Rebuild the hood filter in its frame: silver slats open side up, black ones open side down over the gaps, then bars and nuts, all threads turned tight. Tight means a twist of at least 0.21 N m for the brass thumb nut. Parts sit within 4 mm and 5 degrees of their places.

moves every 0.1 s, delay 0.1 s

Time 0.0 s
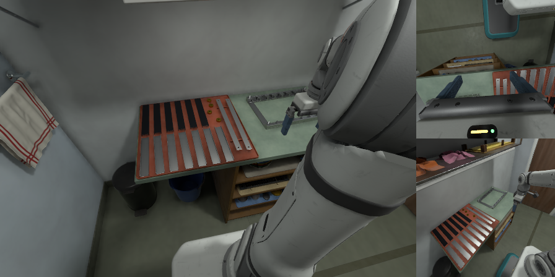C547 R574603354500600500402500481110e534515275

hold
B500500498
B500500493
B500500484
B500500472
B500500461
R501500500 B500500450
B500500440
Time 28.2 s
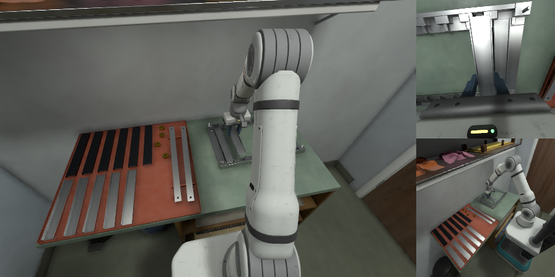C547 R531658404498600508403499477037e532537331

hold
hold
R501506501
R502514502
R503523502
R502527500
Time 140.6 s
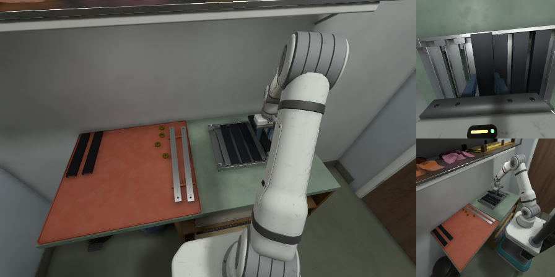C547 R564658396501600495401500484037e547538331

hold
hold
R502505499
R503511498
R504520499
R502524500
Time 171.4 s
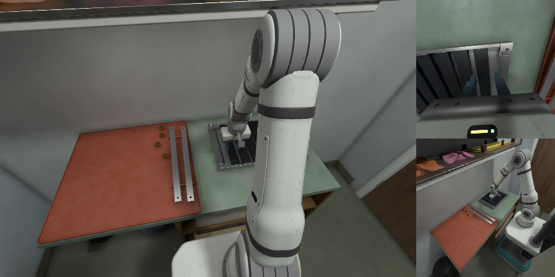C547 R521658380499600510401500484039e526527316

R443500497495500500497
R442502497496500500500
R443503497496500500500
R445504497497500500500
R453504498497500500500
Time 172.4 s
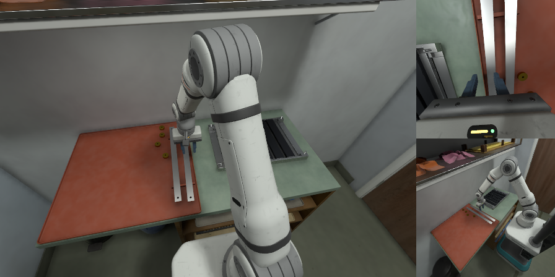C547 R479660378500600500401500484036e507533321

R498500500
hold
hold
hold
R497504500
R494510500
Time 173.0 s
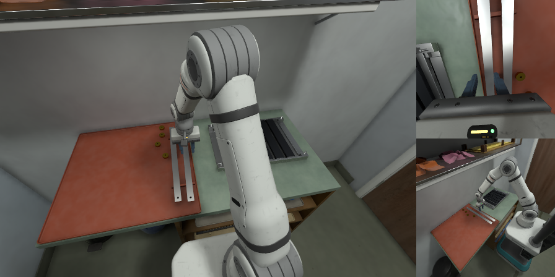C547 R478660378500600500401500484036e506533321

R493517500
R495520500
R498519499
R499516499
R500511500
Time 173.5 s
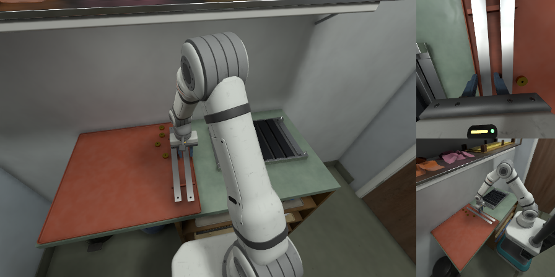C547 R475668378500600500401500484036e503537325

R500507500
R500503500
hold
R500500500
R500500500500500500464
hold
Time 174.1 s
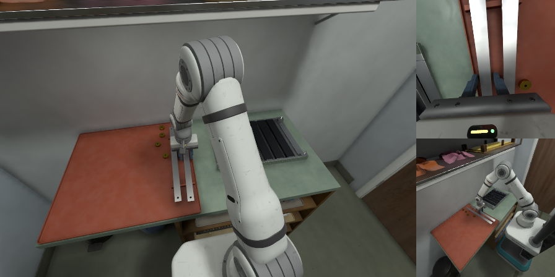C547 R475671378500600500401500484036e502539327

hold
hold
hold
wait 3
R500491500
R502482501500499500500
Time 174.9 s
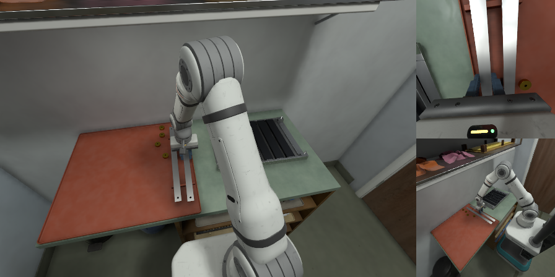C547 R475671378500600500401500484026e502539327

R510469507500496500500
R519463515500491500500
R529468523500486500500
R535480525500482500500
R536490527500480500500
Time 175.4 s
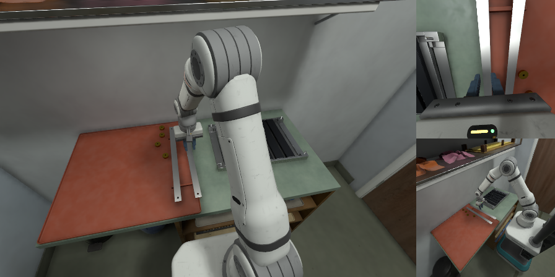C547 R482658383499600500404499473019e508534323

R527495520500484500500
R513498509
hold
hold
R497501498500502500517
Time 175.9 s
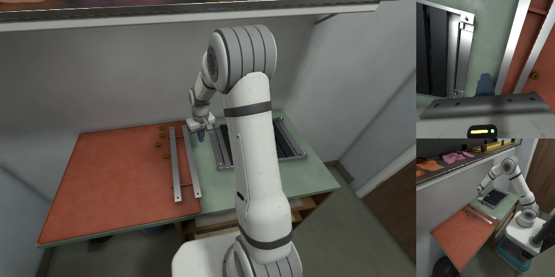C547 R493655391499600500411499454000e514534325

R494503495500505500537
R489505491500509500500
R485506489500513500500
R483506488500515500500
R483506488500514499500
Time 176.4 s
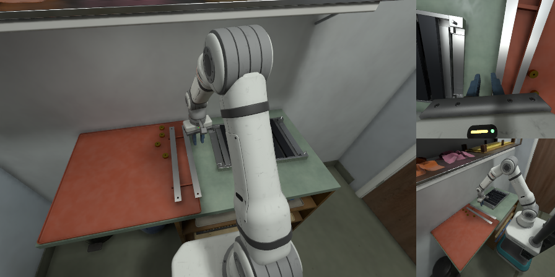C547 R488657387499600500406499467033e511534324

R485506489500510499500
R488505490500505500500
R491504493
R494502495
R496501497
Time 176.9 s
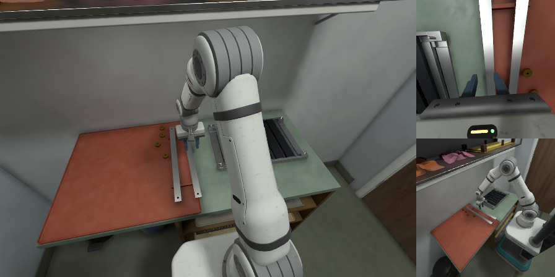C547 R482660383500600500402500478037e508534323

hold
R499500500
hold
R500500500
hold
hold
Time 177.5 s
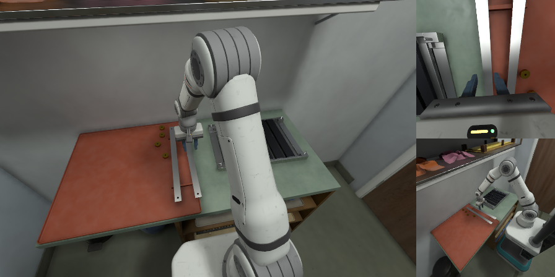C547 R481660382500600500402500478037e507534323

hold
R498504499
R497510497
R497517497
R498521498
R499520499
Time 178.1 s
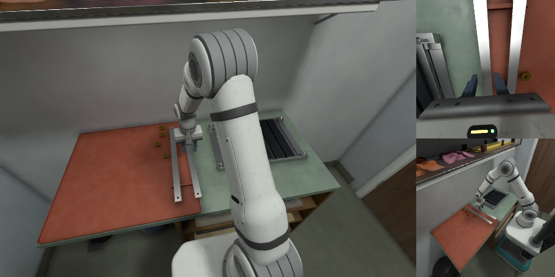C547 R480663381500600500402500478037e506536325

R499515499
R500510499
R500507500
R500504500
hold
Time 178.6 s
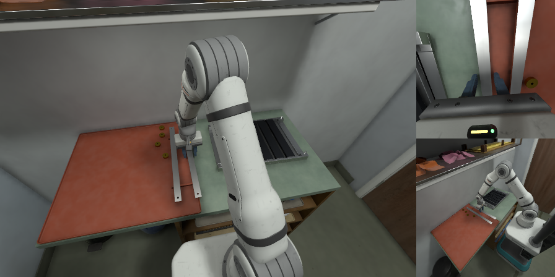C547 R479671381500600500402500478037e504539328

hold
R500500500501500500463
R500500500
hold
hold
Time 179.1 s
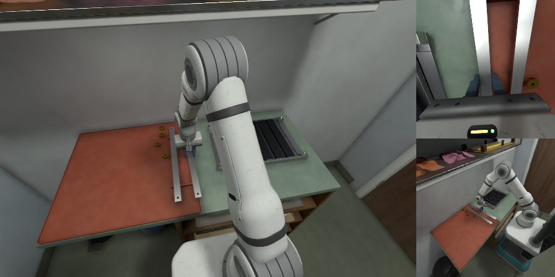C547 R479671381500600501402500478026e504539328

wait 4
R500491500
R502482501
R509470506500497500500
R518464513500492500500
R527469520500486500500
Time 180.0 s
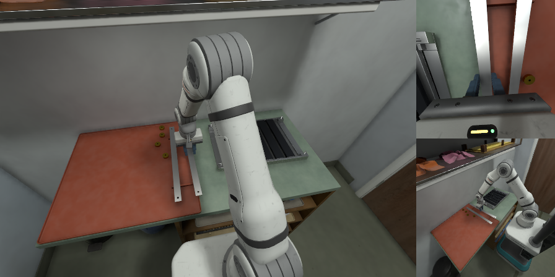C547 R481665382500600501403500477026e506536326

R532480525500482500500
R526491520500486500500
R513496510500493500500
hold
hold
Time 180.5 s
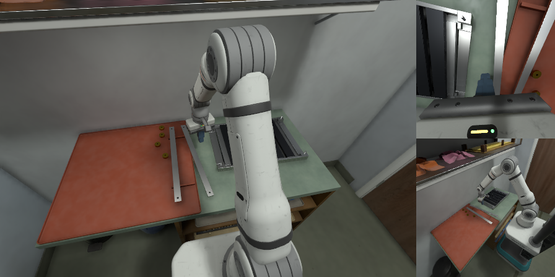C547 R492656391499600500410499457000e514534325

hold
R498502497499501502521
R495504494499503505536
R491506491498505510500
R489508488497506513500
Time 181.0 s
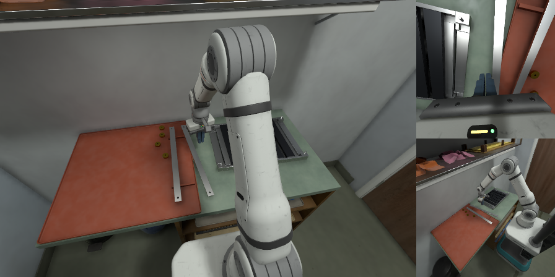C547 R491656390496600500409496458007e514534325

R488508488497506511500
R490508488498504508500
R491506491
R495505493
R497503496
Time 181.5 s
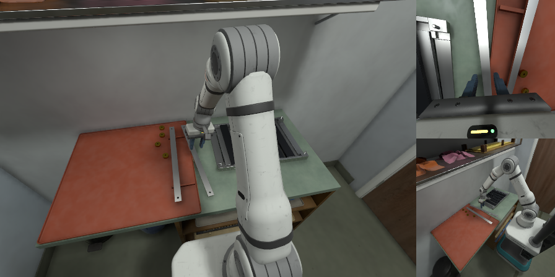C547 R486660384481598497408481466036e515534326

R498502497
hold
hold
hold
R500504499
R499510498
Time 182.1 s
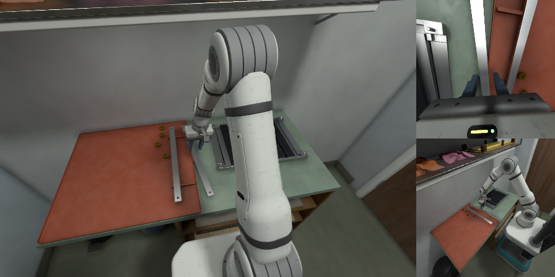C547 R485661383480598497408481465036e515534325

R499517498
R499521498499501500500
R499519499
R500515500
R500510500
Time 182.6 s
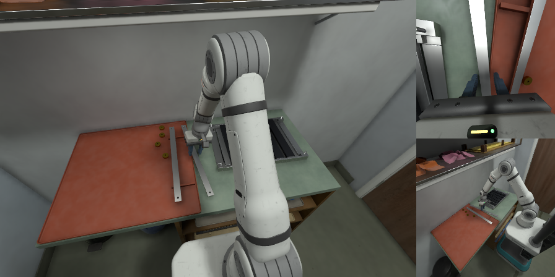C547 R485670382481598496408480466036e513538331

R500507500
R500503500
R500501500
hold
R500500500500500501464
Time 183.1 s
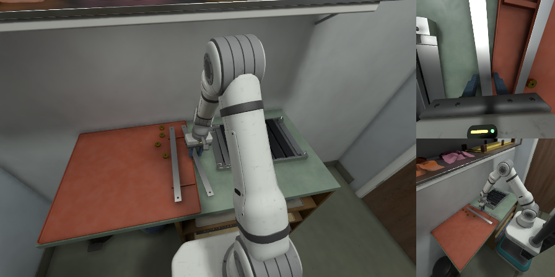C547 R485672382481598496408480466036e512539332

hold
hold
hold
hold
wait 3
R500491500
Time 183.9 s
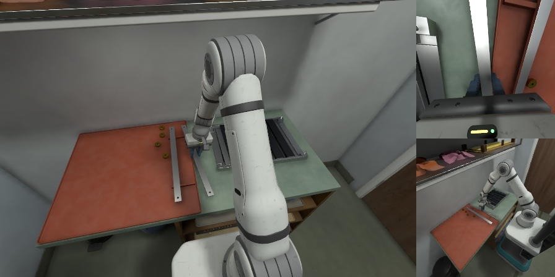C547 R485672382480598496408480466026e513540332

R501482501500499499500
R508469506501496499500
R517462512501492499500
R527466520501486499500
R532476525501482498500
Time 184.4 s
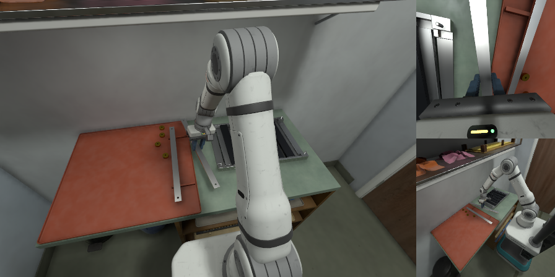C547 R489660386481598496411481459026e516535327

R534487526501480497500
R533491526501481497500
R532495524501481497500
R530497523502480497500
R529499522502480497500
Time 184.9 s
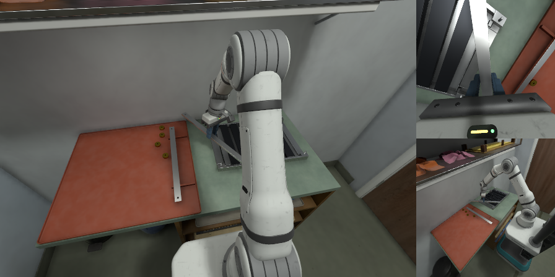C547 R507655399489599492432486428026e523538332

R529498522502480498500
R529499522502481498500
R528499522503481498500
R528499522503480498500
R529499523503480498500
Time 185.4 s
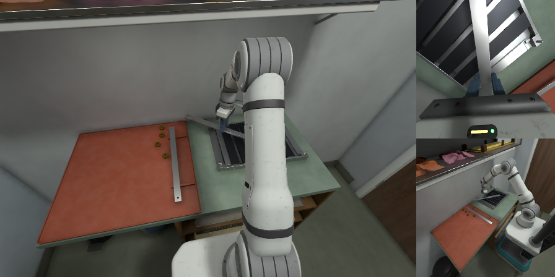C547 R520654409494600493457491410026e527542337

R530500524503480498500
R530500524503481498500
R531500525503481499500
R532500526503480499500
R535502528503480499500
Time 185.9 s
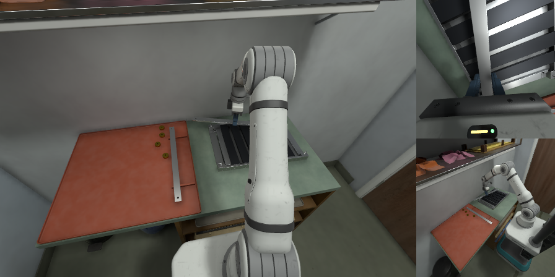C547 R537655423499600497495496400026e534550345

R536502529503482499500
R531503525502487500500
R524502519502492500500
R514501512
R509499507
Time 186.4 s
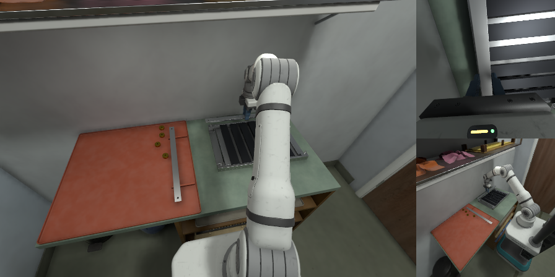C547 R550656434500600500516500401026e540557350

R505500503500500500500
R503499502
hold
hold
hold
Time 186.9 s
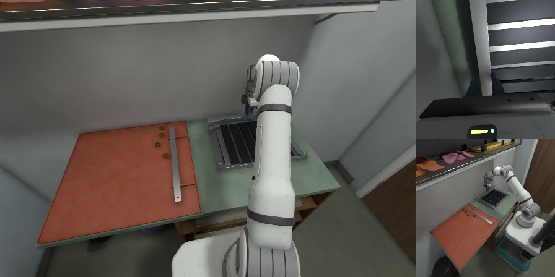C547 R552656436500600500516500401026e542559351

R501504500
R502510501
R502515502
R501516501
R501514500
R501512499
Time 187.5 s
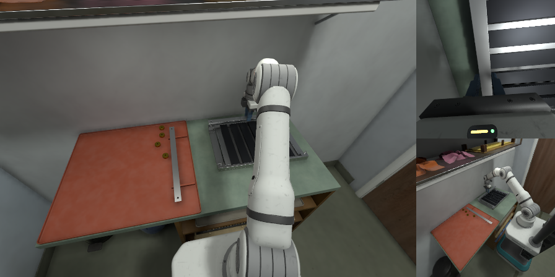C547 R552663436500600500516500401026e542563354

R500509500
R499507500
R500505500
R500504500
hold
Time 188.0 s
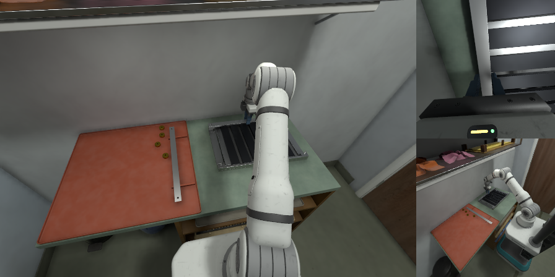C547 R553667436500600500516500401026e543565355

R500500500
hold
hold
R500500499500500500510
R500500499500500500508
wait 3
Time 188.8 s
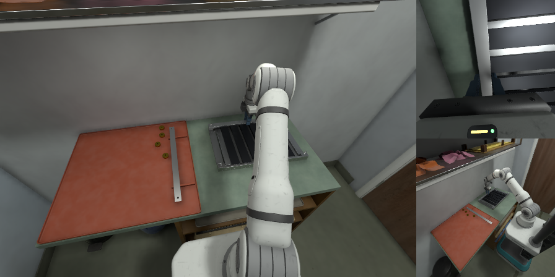C547 R553668436500600500516500401026e543565355

hold
hold
hold
R500495500
R500487500
R492480495500502500500
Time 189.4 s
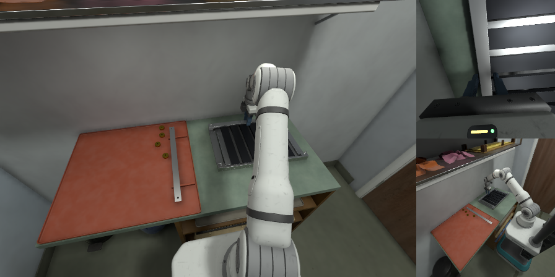C547 R553667436500600500516500401034e543565355

R477477485500505500500
R463480476500510500500
R457486472500516500500
R457494472500520500500
R459497473500521500500
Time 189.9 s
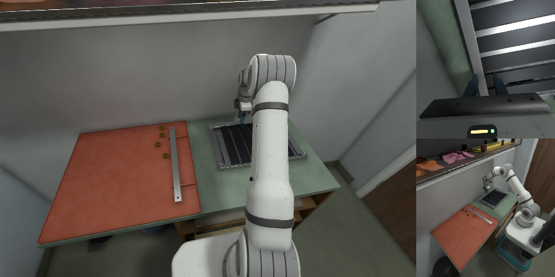C547 R540658428500600500502500400034e536553348

R461498474500520501500
R463499476499520501500
R465500477499521501500
R466500479500521500500
R467500478500520500503
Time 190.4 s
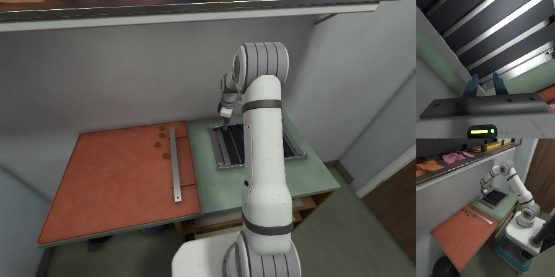C547 R521658416499600500467500406034e527545340

R467499479500520500500
R468500479499521500500
R468499479500521500500
R467500478500521501500
R466499478500520501500
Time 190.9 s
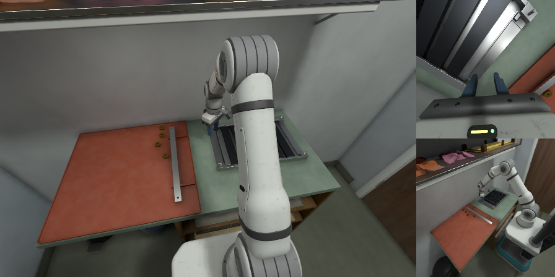C547 R505658405500600500436500424037e519540334

R466500478499520500500
R466500478499520500500
R464500477500521500500
R462501475500521500500
R459502473500521500500
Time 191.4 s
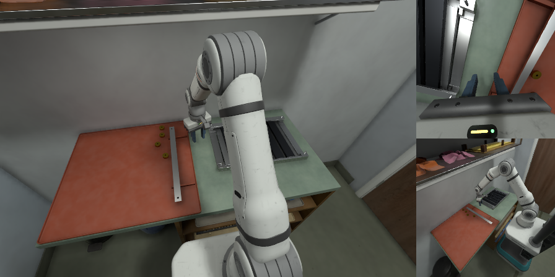C547 R487658394500600500413500451037e511537328

R457504472500520501500
R460504474500517501500
R468504479500511501500
R478503486500506500500
R487501492
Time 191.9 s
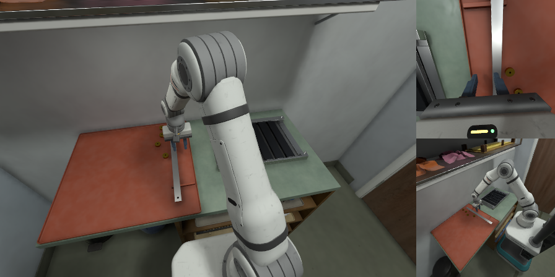C547 R468659381500600500402500479037e501536323

R493500495
R496500498
R498501499
hold
hold
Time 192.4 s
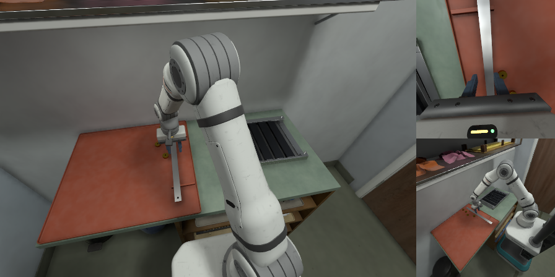C547 R464660378500600500402500481037e499536322

hold
R498504498
R495509497
R494516496
R496520497
R498520498
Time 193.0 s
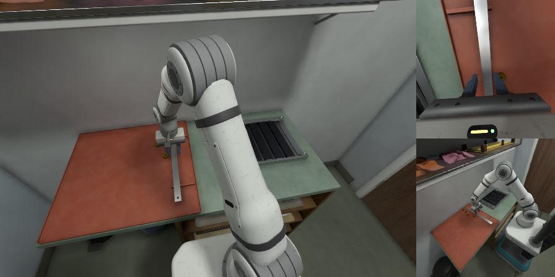C547 R462663378500600500402500481037e497538323

R499516499
R500511500
R500507500
hold
R500501500
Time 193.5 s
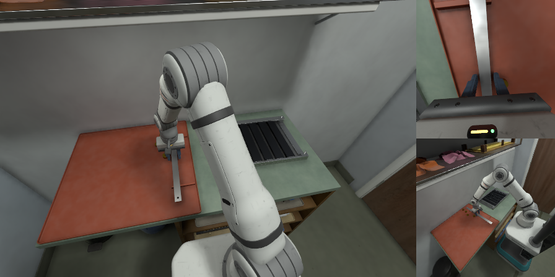C547 R462671377500600500402500481037e495541326

hold
R501500500500500500463
hold
hold
hold
hold
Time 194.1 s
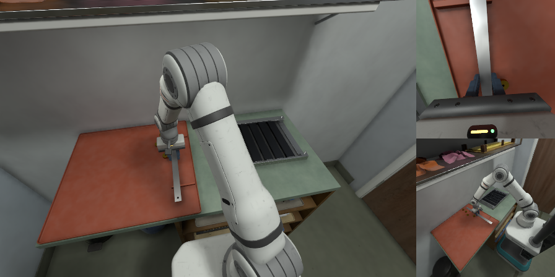C547 R462671377500600500402500481026e495542326

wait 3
R500491499
R501482499
R511469499500496501500
R524463499500492501500
R538467499500486500500
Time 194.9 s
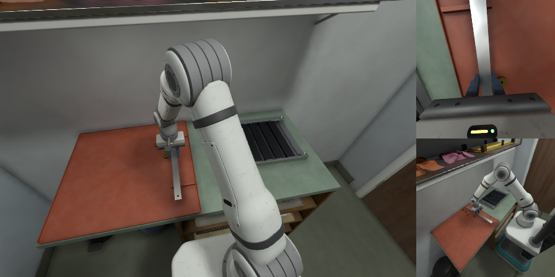C547 R463665377500600500402500480026e498538323

R546478499500482499500
R548488499500480499500
R546493499500480500500
R544496498500480500500
R542498498500480499500
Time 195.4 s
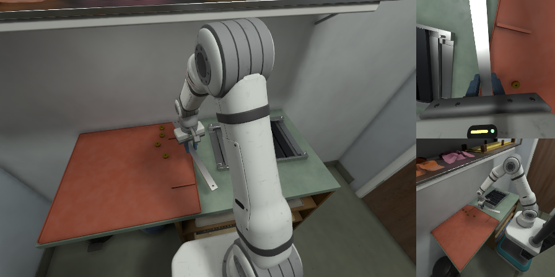C547 R484655376499600500413499451026e511529317

R540498499500480499500
R539499499500480499500
R538499499500480500500
R538499499500480500500
R537499498500480500500
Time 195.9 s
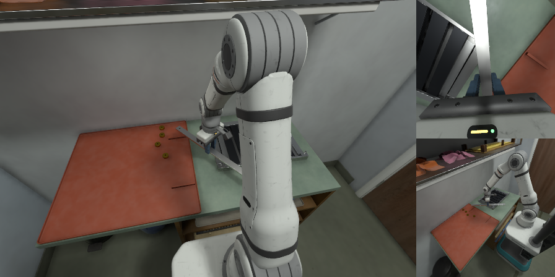C547 R505654376499600500435500424026e520527315

R538499498500480499500
R538499499500480499500
R539499499500480499500
R540499498500480500500
R541499498500480500500
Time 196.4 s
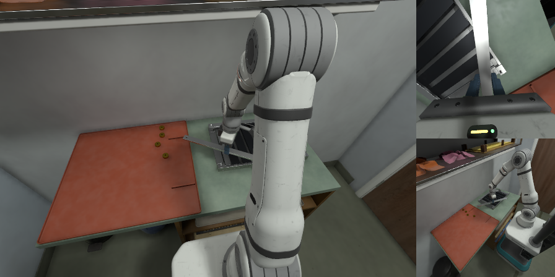C547 R524654375499600500466500406026e528526314

R543500498500480500500
R545501499500479499500
R549502499500480499500
R551502498500481499500
R543502498500486500500
